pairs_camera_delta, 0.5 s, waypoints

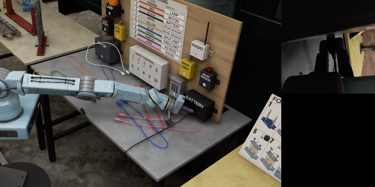R 242 96 1650, 92 38 4, 29 -62 -73, 12. Base. Camera 1004, 5 -84 -55

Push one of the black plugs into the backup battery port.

position x=+0 y=+0 z=+1 rotation rx=+0.0 ry=-0.2 rz=+0.1 grip=+11 | base forward=+0 left=+0 turn_left=+0.0
